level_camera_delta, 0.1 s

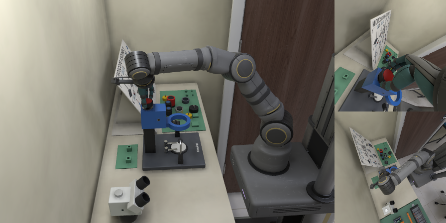R -80 536 842, 0 100 0, 20 0 98, 32, tips 12 16 105, 21 61 105, 5 62 105. Base. Camera 1597, -1 57 82, 100 2 0

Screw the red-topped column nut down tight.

R501500501500501500501t501500500i500502500m501502500 B500500500
